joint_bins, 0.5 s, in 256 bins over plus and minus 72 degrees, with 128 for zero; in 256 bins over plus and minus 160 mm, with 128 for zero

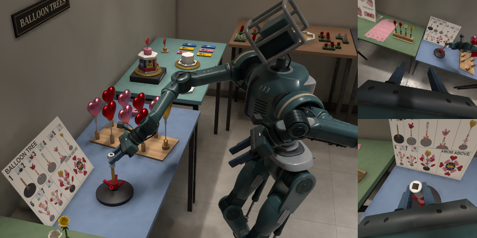R joints 81 13 -101 61 -142 50 75, 715 -73 189, 77 -1 -64, -1 -100 1, 25. L joints 59 112 -36 113 -57 57 -16, 402 423 483, 72 -32 -62, -41 -91 0, 55. Torso joints 435. Base. Camera 854 1354 1217, -25 -82 -51, -96 28 1

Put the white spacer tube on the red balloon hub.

121 124 124 119 123 121 133 49 128 128 127 128 128 128 128 129 129 128 128 128
